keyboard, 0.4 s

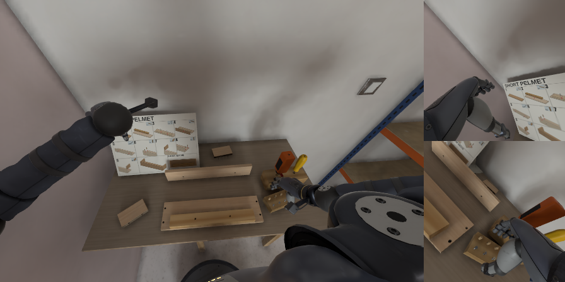R 283 621 274, -1 100 0, -32 0 95, 74, tips 15 2 124, 21 91 125, 4 91 125, -13 92 122, -27 90 108. L -324 340 400, -29 91 30, 63 42 -65, 96, tips 15 9 124, 21 -102 125, 4 -102 125, -12 -102 122, -27 -99 105. Base. Camera 1552, 0 72 69, 100 0 0

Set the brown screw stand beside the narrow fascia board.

R> d1 f1 w1
